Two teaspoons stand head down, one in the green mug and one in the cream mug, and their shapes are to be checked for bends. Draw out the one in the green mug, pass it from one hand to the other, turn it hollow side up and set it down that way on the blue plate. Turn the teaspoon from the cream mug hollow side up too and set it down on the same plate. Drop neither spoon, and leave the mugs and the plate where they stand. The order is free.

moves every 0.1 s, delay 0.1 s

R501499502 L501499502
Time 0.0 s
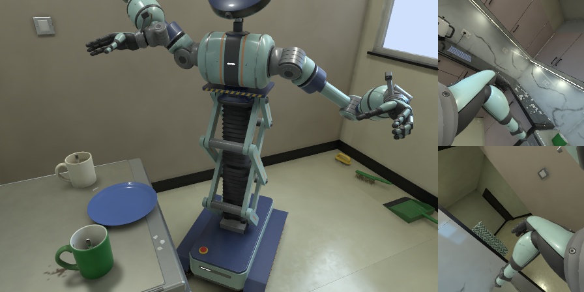C529 R392549516435525428426499567096t515488623i521606624m504606625r487607622e406505598 L603584437411522461464516592096t515512623i521394624m504394625r487393622e639619552

R501501502 L501501502
R500506502e500507488 L501506501e503502492
R500513501e500514488 L501513501e503509491
R501519501e500521488 L501519501e503516491
R501522501e499523487 L500523501e502519492
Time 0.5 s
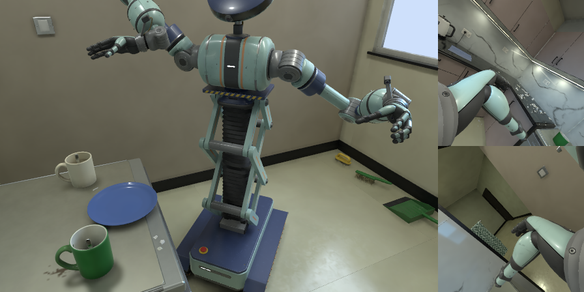C529 R392553516435526428426499567096t515488623i521606624m504606625r487607622e406508597 L603588437411522461464516592096t515512623i521394624m504394625r487393622e639622552

R501525502e499523485 L500526501e501520493
R500523502e499522486 L501523502e502518493
R500521502e500521488 L501521502e503517492
R501519502e500521489 L501520501e503516492
R501518501e500521489 L501518501e504515491
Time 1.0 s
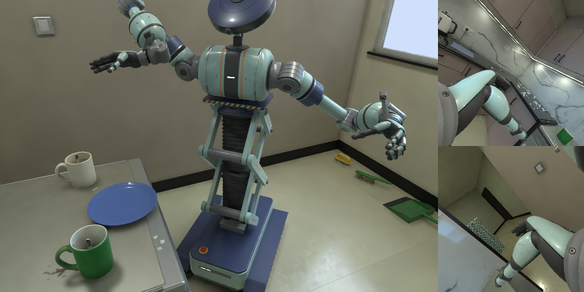C529 R392566517435526428426499567096t515488623i521606624m504606625r487607622e405519596 L603601437411522461464516592096t515512623i521394624m504394625r487393622e639634553

R501518501e500521489 L501518501e504515491
R500519501e500522489 L500519501e503517492
R500520502e499522489 L500521501e503518492
R501519502e500521489 L501520502e503517492
R501520502e500521489 L501520502e503517493
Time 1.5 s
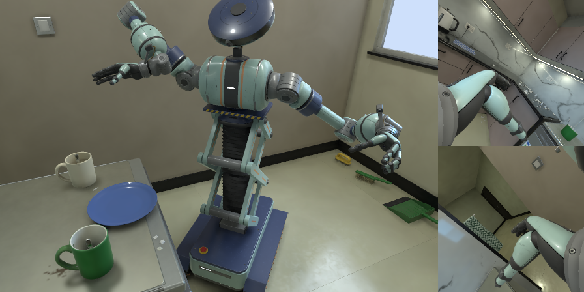C529 R392577516435526428426499567096t515488623i521606624m504606625r487607622e405531596 L603612437411522461464516592096t515512623i521394624m504394625r487393622e639645552

R501520501e500521489 L501520501e503517492
R500520501e499522489 L501520501e503517492
R500516501e500521492 L501516501e504515491
R500510502e500517493 L500510501e505510491
R501504502e500509492 L500504501e504503492
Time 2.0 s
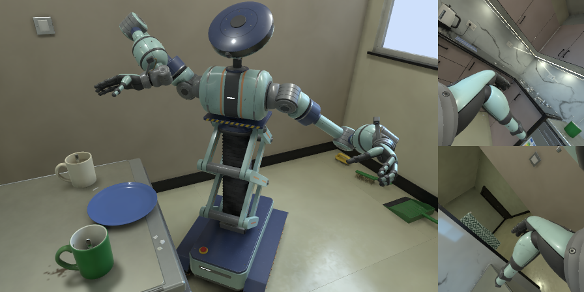C529 R392587516435526428426499567096t515488623i521606624m504606625r487607622e406542597 L603622437411522461464516592096t515512623i521394624m504394625r487393622e639656552

L501500502
hold
hold
hold
hold
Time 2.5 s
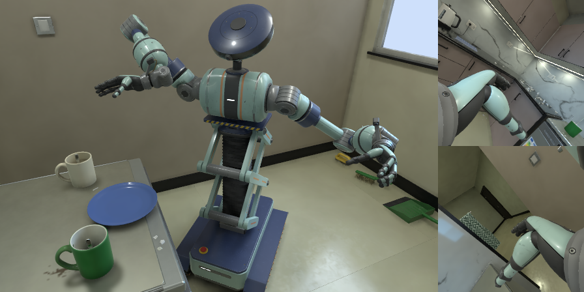C529 R392587516435526428426499567096t515488623i521606624m504606625r487607622e406544597 L603623437411522461464516592096t515512623i521394624m504394625r487393622e639658552

Rr500499500
Ri501500500m501500500r500480501
Ri502500500m502500500r501448487
Ri502500500r502438457
Rr502460448
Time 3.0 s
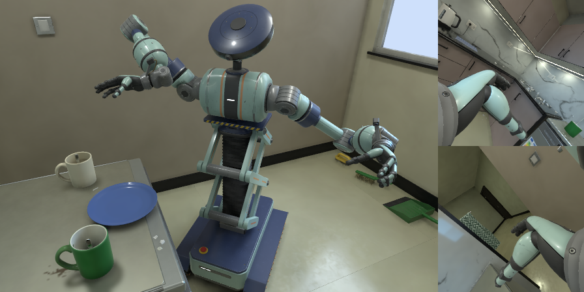C529 R392587516435526428426499567096t515488623i523605624m506606625r489552605e406544597 L603623437411522461464516592096t515512623i521394624m504394625r487393622e639658552

Rr502488462
Rr501499487
Rr500500495
hold
Li499500500m500507500r500502500
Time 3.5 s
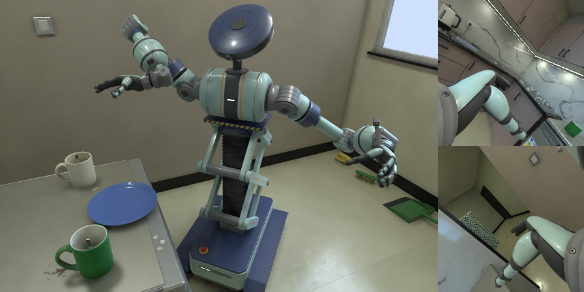C529 R392587516435526428426499567096t515488623i523606624m506606625r490540567e406544597 L603623437411522461464516592096t515512623i521394624m504394625r487393622e639658552

Li497500500m500533494r500520501
Li495500500m501555473r501551487
Li495500500m502549457r502561457
Lm502526462r502540448
Lr502514464
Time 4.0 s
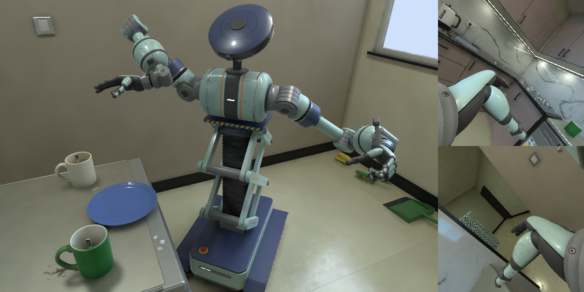C529 R392588516435526428426499567096t515488623i523606624m506606625r490540566e406544597 L603623437411522461464516592073t515512623i516395624m505453590r489456593e639658552

Lm500503492
Lm500500494r500500494
Lm500500496
hold
hold
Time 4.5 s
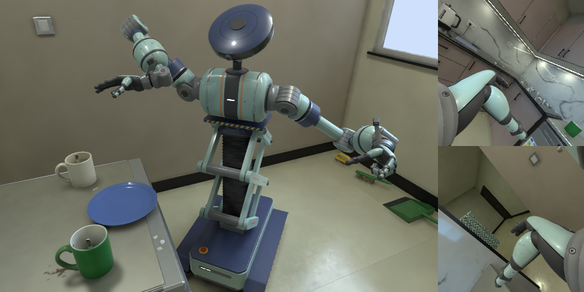C529 R392588516435526428426499567096t515488623i523606624m506606625r490540566e406544597 L603623437411522461464516592072t515512623i515395624m506456575r490460566e639658552

hold
hold
hold
hold
hold
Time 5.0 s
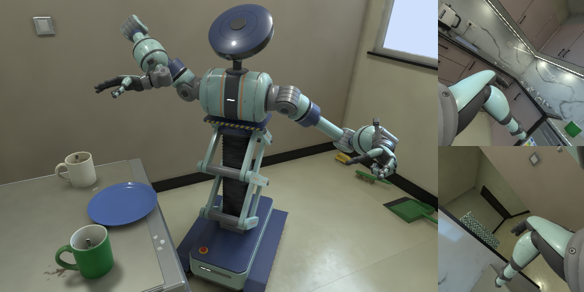C529 R392588516435526428426499567096t515488623i523606624m506606625r490540566e406544597 L603623437411522461464516592072t515512623i515395624m506457575r490460566e639658552

hold
hold
hold
hold
hold
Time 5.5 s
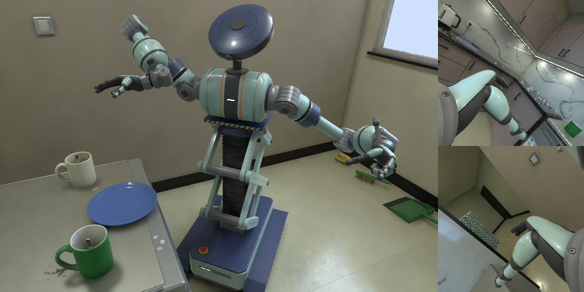C529 R392588516435526428426499567096t515488623i523606624m506606625r490540566e406544597 L603623437411522461464516592072t515512623i515395624m506457575r490460566e639658552

hold
hold
hold
hold
hold
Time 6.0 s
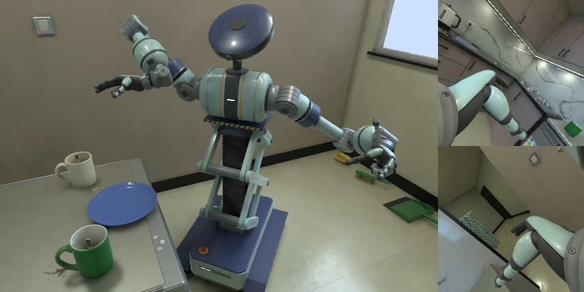C529 R392588516435526428426499567096t515488623i523606624m506606625r490540566e406544597 L603623437411522461464516592072t515512623i515395624m506457575r490460566e639658552

hold
hold
hold
hold
hold
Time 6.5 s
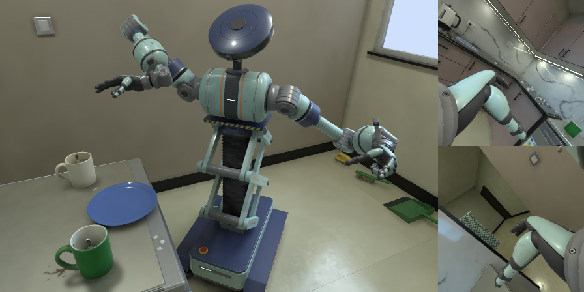C529 R392588516435526428426499567096t515488623i523606624m506606625r490540566e406544597 L603623437411522461464516592072t515512623i515395624m506457575r490460566e639658552

hold
hold
hold
hold
hold
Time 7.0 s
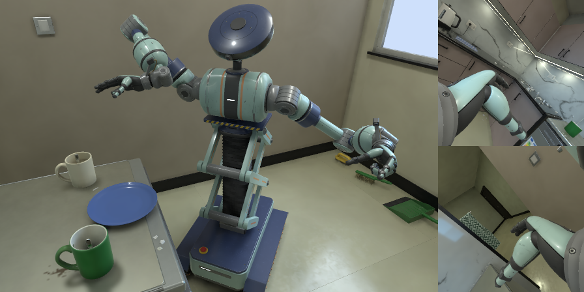C529 R392588516435526428426499567096t515488623i523606624m506606625r490540566e406544597 L603623437411522461464516592072t515512623i515395624m506457575r490460566e639658552

hold
hold
hold
hold
hold
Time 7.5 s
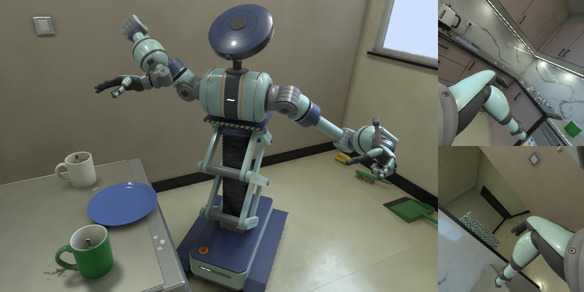C529 R392588516435526428426499567096t515488623i523606624m506606625r490540566e406544597 L603623437411522461464516592072t515512623i515395624m506457575r490460566e639658552

hold
hold
hold
hold
hold
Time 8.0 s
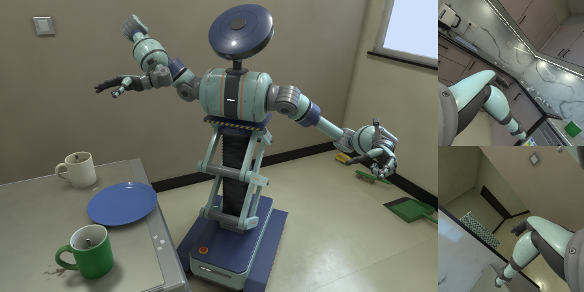C529 R392588516435526428426499567096t515488623i523606624m506606625r490540566e406544597 L603623437411522461464516592072t515512623i515395624m506457575r490460566e639658552

hold
hold
hold
hold
hold
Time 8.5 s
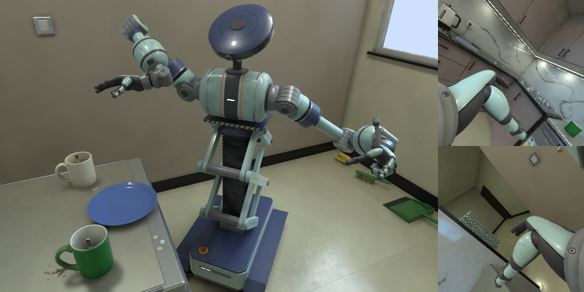C529 R392588516435526428426499567096t515488623i523606624m506606625r490540566e406544597 L603623437411522461464516592072t515512623i515395624m506457574r490460566e639658552

hold
hold
hold
hold
hold
